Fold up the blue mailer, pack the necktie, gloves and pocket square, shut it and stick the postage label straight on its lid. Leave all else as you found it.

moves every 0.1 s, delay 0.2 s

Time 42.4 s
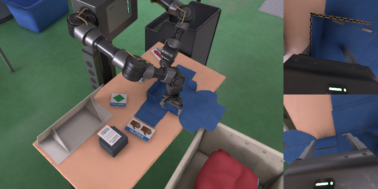C552 R543809459501600500418501558101e491710450 L539816516502600499582498443080e565710556

R493490505
R491490506
R489490508
R486491509e494489491
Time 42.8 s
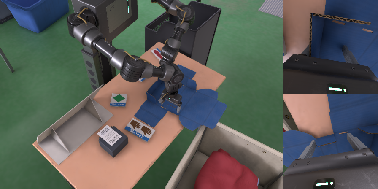C552 R542804461502600499418502558101e489707447 L539816515502600499582498443080e565710556

R484493511e494492492
R482495512
R480499514
R479502514
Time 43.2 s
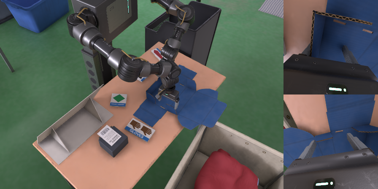C552 R538798463503600498419503558102e486703443 L539816515502600499582498443080e565710556

R479506515
R479509514
R480512513
R483515511504499505494
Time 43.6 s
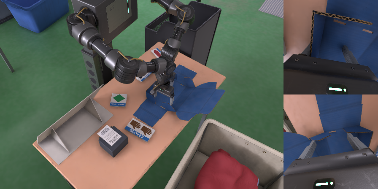C552 R531796468504600497419505558101e483702440 L539816515502600499582498443080e565710556

R488517508
R494519504504500505485
R498520501 L501511501503500504500
R499520499503500505493
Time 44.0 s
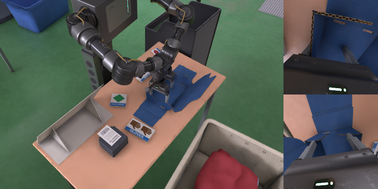C552 R524796473504600497418505558093e481703438 L539817515502600498582497443080e565710556

R500520498
R501520497 L501509501
R501519497 L501500501
L501486501
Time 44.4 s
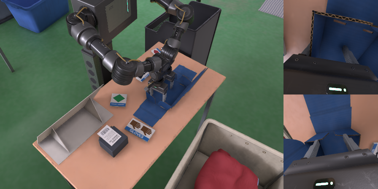C552 R524797474504600496418506558078e481704439 L539817515502600498582497443081e565710556

L502463499
L502446499502501502520e510457504
L507446503501506501500e511453508
L515456509500512501500
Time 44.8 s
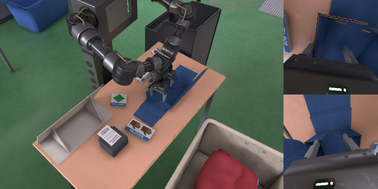C552 R524797474504600496419505558078e481704439 L539806516500600500582500443080e568701558

L526474519500522501500
L535489528500531500500
L540499533499537500500
L540503534499539500500e520487540
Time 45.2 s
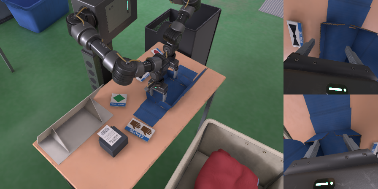C552 R524797474504600497418505558078e481704439 L543791521499600500571500430100e573689563

L539507536499540500500e519492543
L536510536499539500500e519505548
L533516536499539500500e518518551
L528522534499539500500e514521546
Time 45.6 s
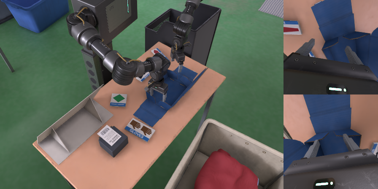C552 R524797474504600496418505558078e481704439 L558790536500600498526498403100e581684580

Re501510503 L520533524499539500500e508528532
L512540511499537500500e503532518
L506537502499530500500
L505528499499521500500
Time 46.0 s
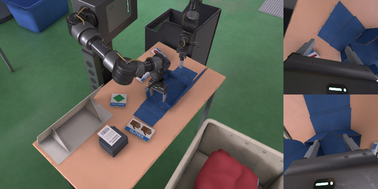C552 R524797474504600496419505558078e481704439 L568798550498600496471496404100e587693598

L503516497500511500500
hold
hold
hold
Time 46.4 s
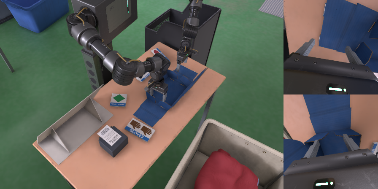C552 R524797474504600496419505558078e481704439 L569810552497600496442495418100e587701599

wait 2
L504503496
L505504495
L505504495
hold
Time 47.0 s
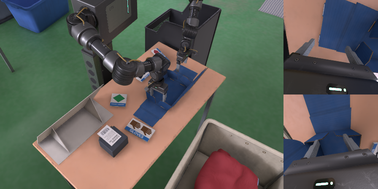C552 R524797474504600496419505558078e481704439 L569810551497600496442495419100e587701598

hold
L503492497
L503479497500499500509
L502464494500496500500
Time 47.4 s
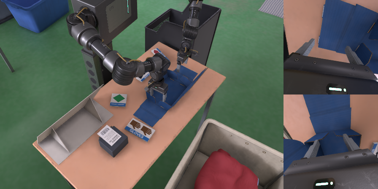C552 R524797474504600497419505558078e481704439 L570810551497600496442495419100e587701598

L501459491501492500500
L499466482501482501500
L496480475502472501500
L495490470502465501500e493495473
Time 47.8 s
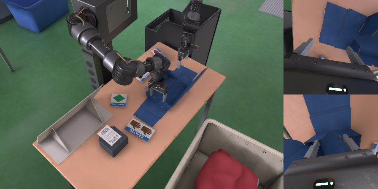C552 R524797474503600496419505558078e481704439 L570797550498600495447495415109e587693600

L494493468502463501500
L494495467502461501500
L494495467502461501500
L494495467502461501500
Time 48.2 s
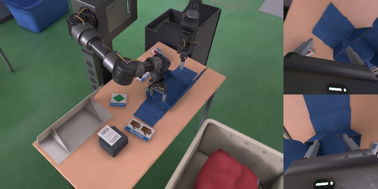C552 R524797474503600497419505558078e481704439 L567790540499600496489496401109e585690591

L494496468501461501500
L495503473501461501500
L498512480502463500500e491512480
Re501508503 L501523488502470500500e493516486
